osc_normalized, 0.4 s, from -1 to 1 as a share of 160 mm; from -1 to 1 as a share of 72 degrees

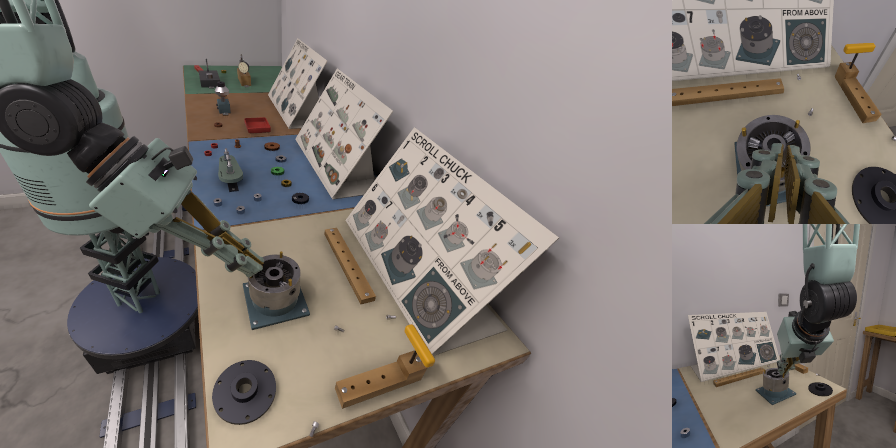R -271 -693 985, 19 -64 -74, -96 -28 0, 4. Base. Camera -640 -920 1419, 77 15 -62, 27 -96 9

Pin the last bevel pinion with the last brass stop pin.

[0.000, -0.001, -0.032, 0.000, 0.000, 0.000, 1.00, 0.000, 0.000, 0.000]
